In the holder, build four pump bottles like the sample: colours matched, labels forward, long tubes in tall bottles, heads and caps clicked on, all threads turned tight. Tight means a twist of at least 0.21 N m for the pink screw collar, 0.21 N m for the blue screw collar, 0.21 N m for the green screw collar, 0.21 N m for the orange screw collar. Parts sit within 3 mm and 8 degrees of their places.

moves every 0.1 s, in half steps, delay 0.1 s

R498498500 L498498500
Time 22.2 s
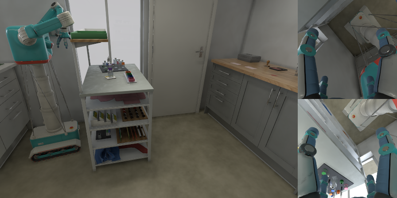C524 R308548652500600500462500592126t500427623i572500623m500572623r428500623e346492590 L286548695500600500539500408126t500573623i573500623m500427623r427500623e254463751

B500500498
B500500494
B499500487
B499500479
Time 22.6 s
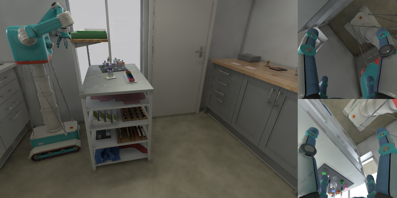C524 R308548651500600500462500593126t500427623i572500623m500572623r428500623e346492589 L287548695500600500539500408126t500573623i573500623m500427623r427500623e254463751

B499499472
R498496498 L498496498 B498498467
B498497462
R500498498 B498496455
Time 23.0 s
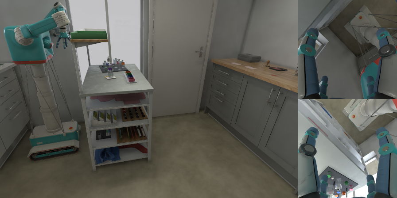C524 R308548645500600500471500596126t500427623i572500623m500572623r428500623e339492579 L290548690500600500530500404126t500573623i573500623m500427623r427500623e264463750

B498495450
L500498498 B497494444
B497492439
B497491434
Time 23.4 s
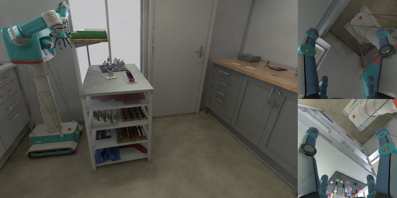C524 R307548637500600500484500599126t500427623i572500623m500572623r428500623e330492569 L295548684500600500517500401126t500573623i573500623m500427623r427500623e275463747

B496489429
B496487425
R498498500 L500498500 B497485419
B497483417
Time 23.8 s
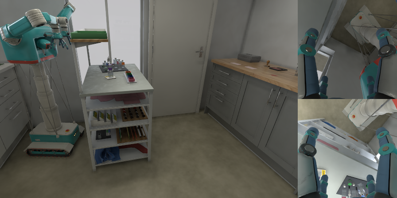C524 R302548625500600500504500600126t500427623i572500623m500572623r428500623e313492554 L301548673500600500497500400126t500573623i573500623m500427623r427500623e293463739

B497481415
L498498500 B498479410
B500476407
R500498496 B500474409
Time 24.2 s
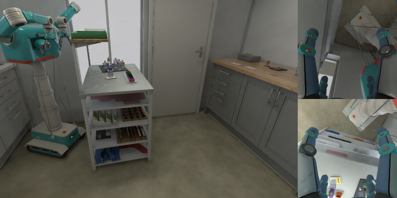C524 R295548611500600500528500596126t500427623i572500623m500572623r428500623e289492541 L305548659500600500473500404126t500573623i573500623m500427623r427500623e312463725

B500473413
B500470414
B500467420
B500464427
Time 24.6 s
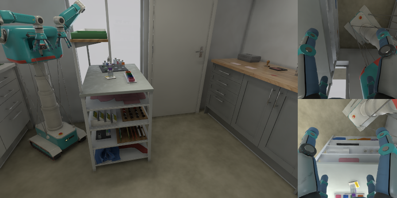C524 R284548598500600500553500585126t500427623i572500623m500572623r428500623e259492531 L307548641500600500448500415126t500573623i573500623m500427623r427500623e332463702

B499463424
B499460426
B498457434
B498455433
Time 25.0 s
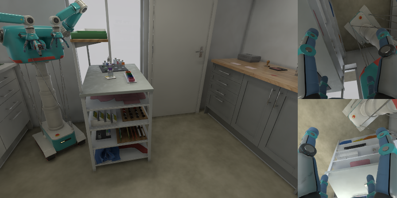C524 R273548589500600500571500570126t500427623i572500623m500572623r428500623e233492530 L305548625500600500430500429126t500573623i573500623m500427623r427500623e344463679

B498453433
B498451440
B498448455
B497446458
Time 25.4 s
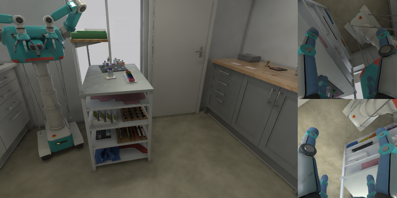C524 R262548582500600500584500553126t500427623i572500623m500572623r428500623e209492534 L301548611500600500416500446126t500573623i573500623m500427623r427500623e351463655

B497445460
B496443464
B496441468
B496440469
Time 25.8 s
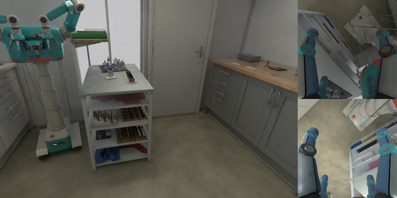C524 R254548579500600500591500542126t500427623i572500623m500572623r428500623e195492539 L297548602500600500410500457126t500573623i573500623m500427623r427500623e352463639

B496439474
B497437492
B496436495
B495435499
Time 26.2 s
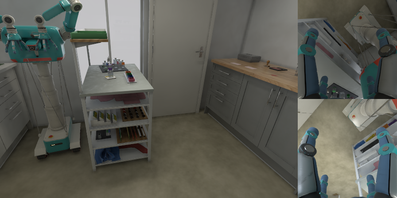C524 R249548577500600500594500533126t500427623i572500623m500572623r428500623e186492544 L294548596500600500406500466126t500573623i573500623m500427623r427500623e352463627

L497496506 B495435503
hold
R500498500
hold
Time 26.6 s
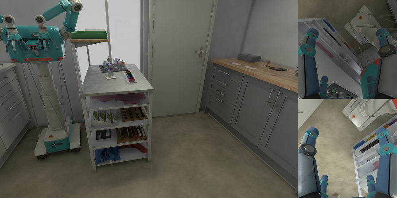C524 R250548578500600500594500534126t500427623i572500623m500572623r428500623e186492543 L294548597500600500406500465126t500573623i573500623m500427623r427500623e352463627

hold
hold
hold
L500498500
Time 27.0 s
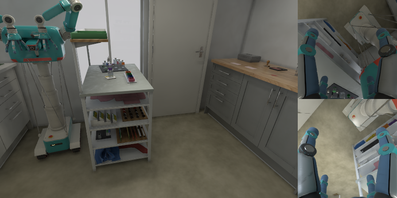C524 R249548578500600500594500533126t500427623i572500623m500572623r428500623e185492544 L294548597500600500406500466126t500573623i573500623m500427623r427500623e352463626

hold
hold
B501500499
B509500493
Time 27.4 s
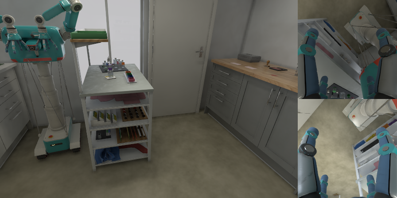C524 R249548578500600500594500533126t500427623i572500623m500572623r428500623e185492544 L294548597500600500406500466126t500573623i573500623m500427623r427500623e352463626

B520499476
B532498457
B543499471
B550499468
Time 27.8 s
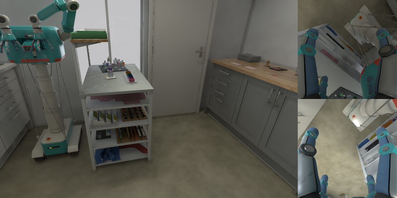C524 R246548565500600500597500525126t500427623i572500623m500572623r428500623e181492539 L292548581500600500403500474126t500573623i573500623m500427623r427500623e353463608

R506498501 B551498464
B545497468
B533497480
B518495501
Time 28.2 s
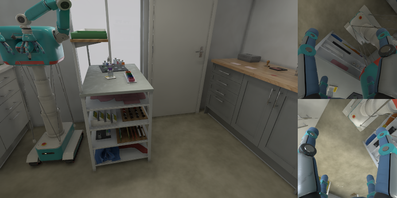C524 R242549545500600501599500511126t500427623i572500623m500572623r428500623e173492528 L290548554500600501401500488126t500573623i573500623m500427623r427500623e354463574

B508494513
B507495510
B512495508
B519495510
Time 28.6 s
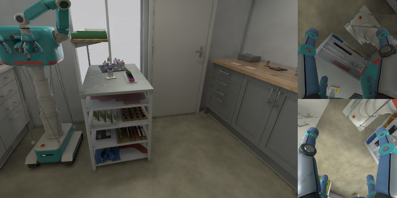C524 R243548543500600500599500512126t500427623i572500623m500572623r428500623e173492523 L291548552500600500401500487126t500573623i573500623m500427623r427500623e354463568

B525496514
B531496521
B537497526
B543498531
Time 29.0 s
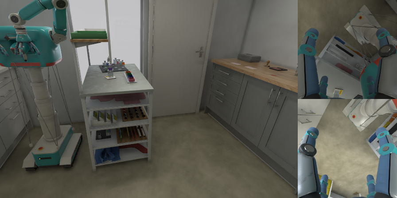C524 R244548530500600500599500512126t500427623i572500623m500572623r428500623e174492513 L292548539500600500401500487126t500573623i573500623m500427623r427500623e355463556

R502498496 B548499534
B553500534
B558502533
R500498502 B561503530
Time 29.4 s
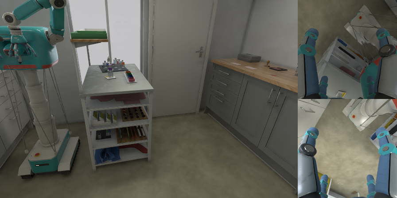C524 R251548508500600500599500517126t500427623i572500623m500572623r428500623e181492489 L298548520500600500402500482126t500573623i573500623m500427623r427500623e359463541

B565504527
B568505525
B570505522
B572506517
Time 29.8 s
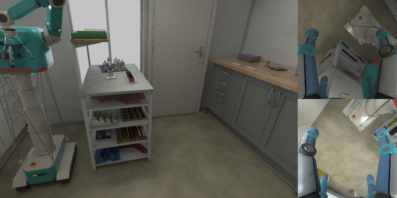C524 R262548480500600500597500525126t500427623i572500623m500572623r428500623e193492456 L308548495500600500403500474126t500573623i573500623m500427623r427500623e367463522

B573506514
B573506510
B573506507
B573506506
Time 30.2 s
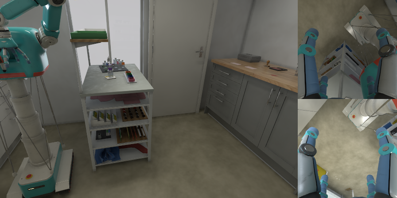C524 R276548449500600500595500532126t500427623i572500623m500572623r428500623e209492420 L320548468500600500406500467126t500573623i573500623m500427623r427500623e377463500

B572506502
B571506500
B569505499
B565505498
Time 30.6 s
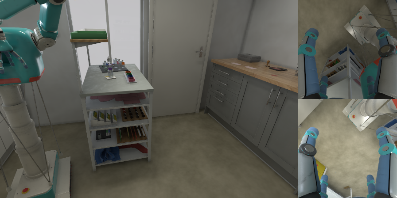C524 R291548420500600500592500538126t500427623i572500623m500572623r428500623e226492387 L334548442500600500408500461126t500573623i573500623m500427623r427500623e389463477

B562505499
B559505498
B555505496
B550505495
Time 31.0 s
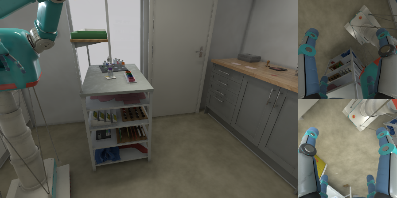C524 R304548396500600500590500543126t500427623i572500623m500572623r428500623e242492359 L346548420500600500410500456126t500573623i573500623m500427623r427500623e400463458

B545505494
B540505491
B534505490
B528505489
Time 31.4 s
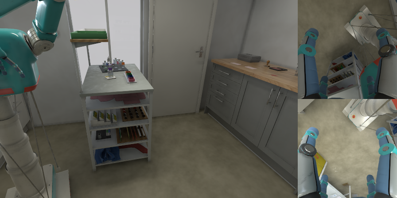C524 R314548380500600500589500546126t500427623i572500623m500572623r428500623e254492340 L356548405500600500412500453126t500573623i573500623m500427623r427500623e408463444

B522505487
B516505486
B510505487
hold
